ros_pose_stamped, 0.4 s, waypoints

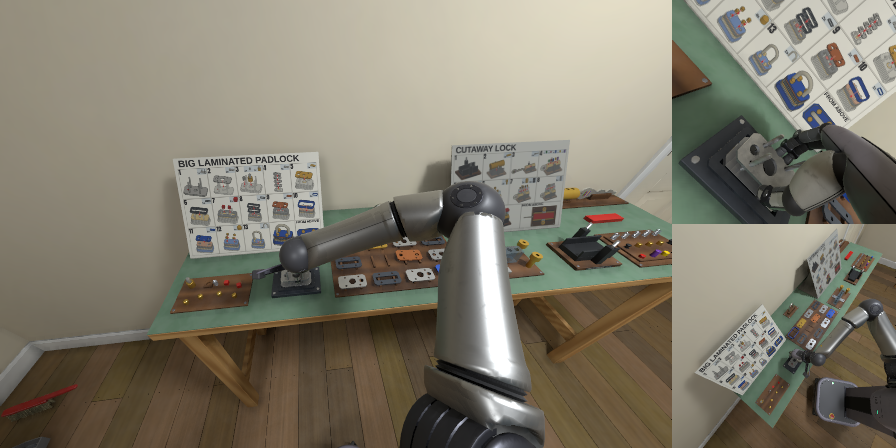R 508 -166 41, 1 4 -100, 90 -43 -1, 35, tips 13 16 104, 20 63 105, 5 63 105, -8 36 47. Base. Head -32 40. Camera 123 -47 544, 65 -41 -64, -53 -85 0
pose: {position: {x: 0.5081, y: -0.1663, z: 0.0408}, orientation: {x: -0.846, y: -0.532, z: -0.013, w: 0.015}}
gripper: {position: 0.0346}
thumb: {thumb_x: 0.0128, thumb_y: 0.0162, thumb_z: 0.1045}
index: {index_x: 0.0195, index_y: 0.0633, index_z: 0.1052}
middle: {middle_x: 0.0053, middle_y: 0.0634, middle_z: 0.1051}
ring: {ring_x: -0.0084, ring_y: 0.0358, ring_z: 0.0471}
base: {forward: 0.0000, left: 0.0000, turn_left: 0.000}
head: {pan: -0.559, tilt: 0.697}

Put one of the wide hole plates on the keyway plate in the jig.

pose: {position: {x: 0.5081, y: -0.1661, z: 0.0315}, orientation: {x: -0.846, y: -0.532, z: -0.013, w: 0.015}}
gripper: {position: 0.0198}
thumb: {thumb_x: 0.0138, thumb_y: 0.0392, thumb_z: 0.0985}
index: {index_x: 0.0186, index_y: 0.0522, index_z: 0.1031}
middle: {middle_x: 0.0050, middle_y: 0.0519, middle_z: 0.1020}
ring: {ring_x: -0.0084, ring_y: 0.0359, ring_z: 0.0471}
base: {forward: -0.0001, left: -0.0001, turn_left: 0.000}
head: {pan: -0.556, tilt: 0.697}
